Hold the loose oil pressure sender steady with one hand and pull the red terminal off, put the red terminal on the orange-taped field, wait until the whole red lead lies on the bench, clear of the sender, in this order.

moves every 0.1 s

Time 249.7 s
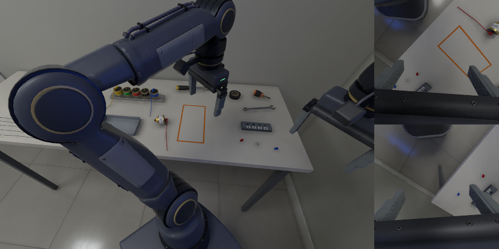C548 R576577304500600500442500582110e563533228 L516585349500600500443500582110e460536295

R500499499500500500494 L500499499
R492503505502499502500 L496502501501501499500
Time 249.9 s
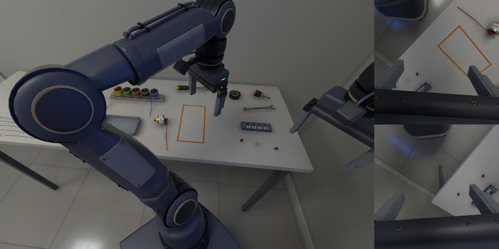C548 R576578304500600500442500582110e563533228 L516585349500600500443500582110e460536295

R481509515506496505485 L489507505502503499494
R471515525510494507500 L482512509502505499500
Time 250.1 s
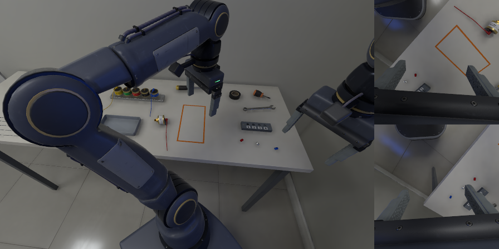C548 R571580309495600506439492579095e563533228 L513587351501600501445499584104e459536294

R464518531512493508490 L478514512503506498496
R460519534513492509500 L475516514504507497500
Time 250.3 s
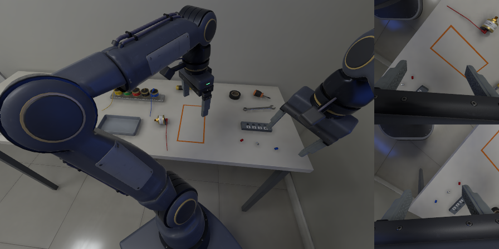C548 R562585316488598514436482574085e563534229 L508590354503600504449498586100e457537292

R458520536513492510491 L474518515504507497495
R458520536513492511500 L473519515504507498500
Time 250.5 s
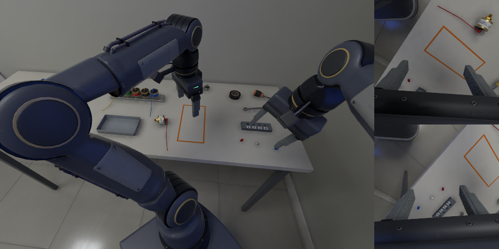C548 R553589324479595522433470568076e563535232 L502595358506600506454497589095e455538290

R458520536514492511491 L473518515504508498496
R460518534514492510500 L474517515504508497500
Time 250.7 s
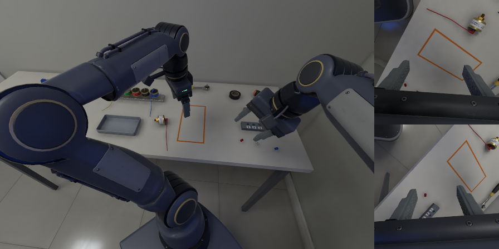C548 R544594332471591530432458560067e563536235 L496599361508599508460496592091e454538288

R459519534514492510491 L474518515504507497496
R459519535514492511500 L473518515504507498500
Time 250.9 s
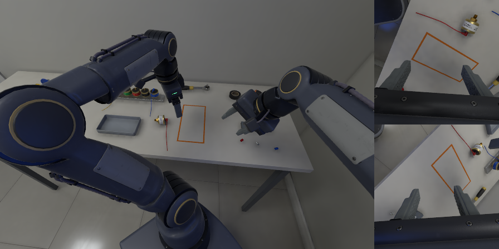C548 R535598340462585537432447551058e564538240 L490603365511599510465494593087e453539287

R459518535514492511491 L473518514505508498496
R460517535514492510500 L474517514505508497500
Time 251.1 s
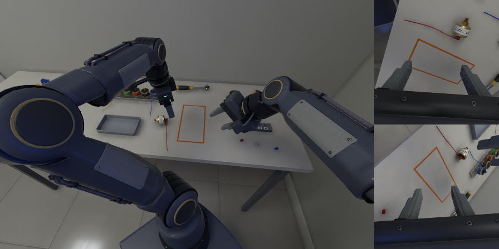C548 R528601346455579541433439544049e565541245 L485607368513598512470492595083e452539287

R460517534514492510490 L474517515504507497496
R460518533514492510500 L474517515504507498500
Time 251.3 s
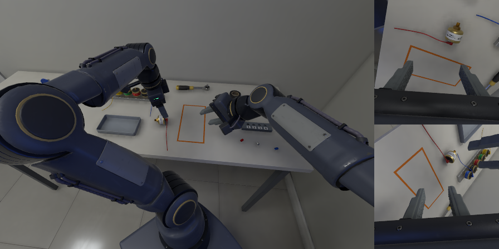C548 R519605354446571545436431533039e566545252 L479611371516598514475490596079e452540288

R460518533513492510492 L475518515504507498497
R460518534514492511500 L476519514504507498500
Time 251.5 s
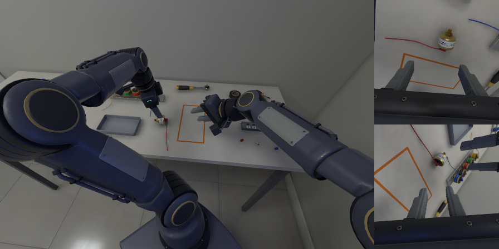C548 R508611363437560548441422519031e568552260 L472616375519597517481487597076e452540290

R460518533514492510497 L479520513504507498500
R465520528512493509500 L487521510503505498500
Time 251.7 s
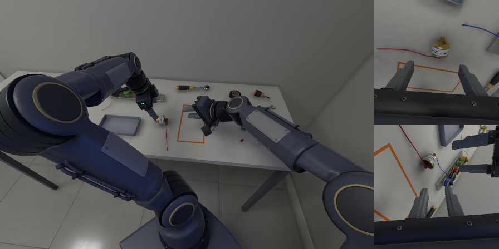C548 R499615370430551550446416508028e569561268 L468621378522596518486485598076e451540292

R469523522510494508500 L495523507502504499500
R477523517508496506500 L501522504502503500500
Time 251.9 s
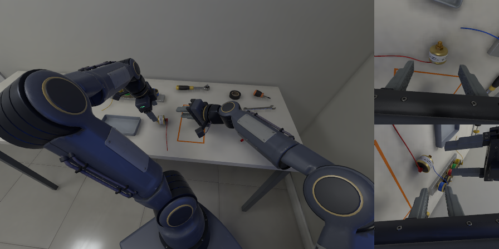C549 R495619373426545550449414502028e569571275 L468625380523596518488484598076e451540295

R481523512506497505500 L503519502502502499500
R488517507504498503500 L502512501
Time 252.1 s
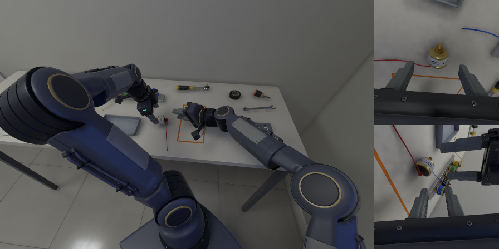C549 R490625377423540550453412497028e569579279 L469630380524595519490483598076e451541298

hold
hold
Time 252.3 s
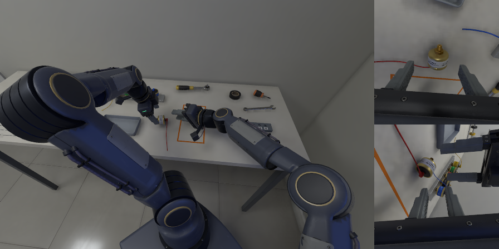C549 R489626377422539550453412495028e569581281 L469631381524595519490483598076e451541298

R500499498
L500499498
hold
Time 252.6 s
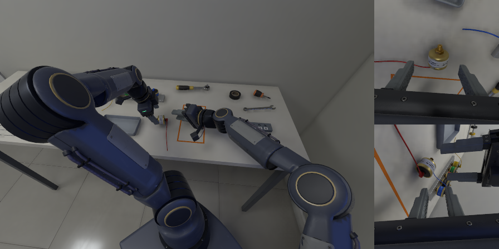C549 R489626377422539550453412496028e569581281 L469631381524595519490483598076e451541298

hold
R499498498
hold
